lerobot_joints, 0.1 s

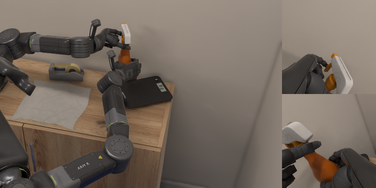R joints 98 -1 -78 67 -153 43 -47, 698 217 972, 30 88 -36, 95 -32 1, 44, tips 15 18 124, 21 77 125, 4 78 126, -13 78 122, -28 73 109. L joints 113 45 -82 101 30 -81 150, 704 232 1066, 87 -34 -36, -36 -93 1, 53, tips 15 -1 125, 15 -93 125, 6 -44 74, -10 -40 66, -21 -39 60. Torso joints 144. Camera -88 -942 1990, 46 61 -64, 82 -56 6
{"right_j1.pos": 97.7, "right_j2.pos": -1.3, "right_j3.pos": -77.6, "right_j4.pos": 67.1, "right_j5.pos": -153.4, "right_j6.pos": 42.8, "right_j7.pos": -47.5, "right_grip.pos": 46, "right_thumb_x.pos": 15.2, "right_thumb_y.pos": 18.3, "right_thumb_z.pos": 124.4, "right_index_x.pos": 20.8, "right_index_y.pos": 77.4, "right_index_z.pos": 125.4, "right_middle_x.pos": 4.1, "right_middle_y.pos": 77.7, "right_middle_z.pos": 125.7, "right_ring_x.pos": -12.7, "right_ring_y.pos": 77.6, "right_ring_z.pos": 121.8, "right_little_x.pos": -27.6, "right_little_y.pos": 72.8, "right_little_z.pos": 109.2, "left_j1.pos": 112.7, "left_j2.pos": 44.7, "left_j3.pos": -82.0, "left_j4.pos": 101.4, "left_j5.pos": 29.8, "left_j6.pos": -81.0, "left_j7.pos": 150.3, "left_grip.pos": 55, "left_thumb_x.pos": 15.4, "left_thumb_y.pos": -0.9, "left_thumb_z.pos": 124.6, "left_index_x.pos": 15.1, "left_index_y.pos": -93.5, "left_index_z.pos": 125.4, "left_middle_x.pos": 6.0, "left_middle_y.pos": -43.9, "left_middle_z.pos": 74.4, "left_ring_x.pos": -10.2, "left_ring_y.pos": -40.1, "left_ring_z.pos": 66.0, "left_little_x.pos": -21.1, "left_little_y.pos": -39.5, "left_little_z.pos": 59.7, "t1.pos": 144.2}

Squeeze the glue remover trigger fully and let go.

{"right_j1.pos": 97.8, "right_j2.pos": -1.2, "right_j3.pos": -77.6, "right_j4.pos": 67.2, "right_j5.pos": -153.4, "right_j6.pos": 42.9, "right_j7.pos": -47.5, "right_grip.pos": 31, "right_thumb_x.pos": 18.0, "right_thumb_y.pos": 51.0, "right_thumb_z.pos": 113.9, "right_index_x.pos": 20.6, "right_index_y.pos": 58.0, "right_index_z.pos": 121.4, "right_middle_x.pos": 4.4, "right_middle_y.pos": 65.8, "right_middle_z.pos": 123.2, "right_ring_x.pos": -12.6, "right_ring_y.pos": 73.4, "right_ring_z.pos": 120.8, "right_little_x.pos": -26.9, "right_little_y.pos": 71.3, "right_little_z.pos": 109.2, "left_j1.pos": 112.6, "left_j2.pos": 44.5, "left_j3.pos": -82.0, "left_j4.pos": 101.4, "left_j5.pos": 29.6, "left_j6.pos": -81.1, "left_j7.pos": 150.5, "left_grip.pos": 41, "left_thumb_x.pos": 15.4, "left_thumb_y.pos": -10.9, "left_thumb_z.pos": 124.6, "left_index_x.pos": 15.1, "left_index_y.pos": -82.5, "left_index_z.pos": 125.4, "left_middle_x.pos": 6.0, "left_middle_y.pos": -43.9, "left_middle_z.pos": 74.4, "left_ring_x.pos": -10.4, "left_ring_y.pos": -40.1, "left_ring_z.pos": 66.1, "left_little_x.pos": -20.6, "left_little_y.pos": -39.5, "left_little_z.pos": 59.7, "t1.pos": 144.4}
